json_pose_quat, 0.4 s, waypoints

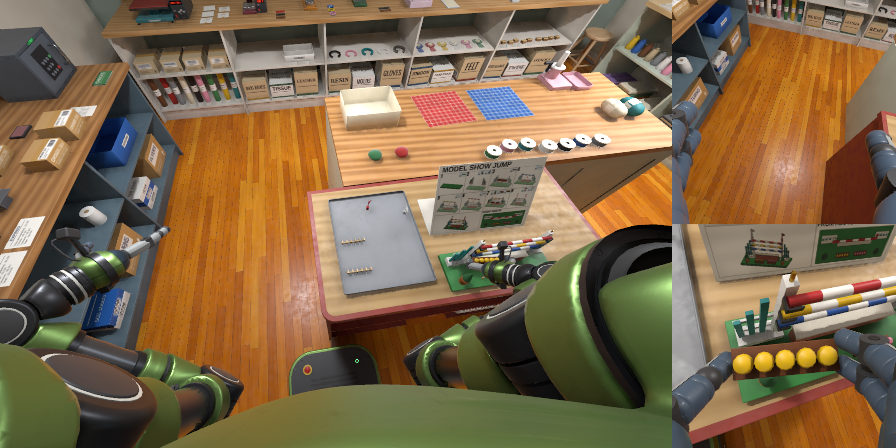R 338 -538 189, 54 -30 -78, -21 -95 22, 75, tips 0 -46 145, 12 47 146, -12 47 146. L 419 400 458, 81 14 -58, 17 -98 0, 126, tips 0 75 145, 12 -74 147, -12 -74 147. Base. Camera 98 -10 954, 51 -8 -86, -16 -99 0
{"right": {"position": [0.338, -0.538, 0.189], "rotation": [0.136, 0.942, -0.069, 0.299], "gripper": 0.075, "thumb": [0.000, -0.046, 0.145], "index": [0.012, 0.047, 0.146], "middle": [-0.012, 0.047, 0.146]}, "left": {"position": [0.419, 0.400, 0.458], "rotation": [0.040, -0.884, -0.078, -0.459], "gripper": 0.126, "thumb": [0.000, 0.075, 0.145], "index": [0.012, -0.074, 0.147], "middle": [-0.012, -0.074, 0.147]}, "base": [0.000, 0.000, 0.000]}

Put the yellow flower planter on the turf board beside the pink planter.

{"right": {"position": [0.322, -0.628, 0.103], "rotation": [0.085, 0.967, -0.035, 0.238], "gripper": 0.061, "thumb": [0.000, -0.035, 0.144], "index": [0.012, 0.037, 0.146], "middle": [-0.012, 0.037, 0.146]}, "left": {"position": [0.420, 0.399, 0.458]}}
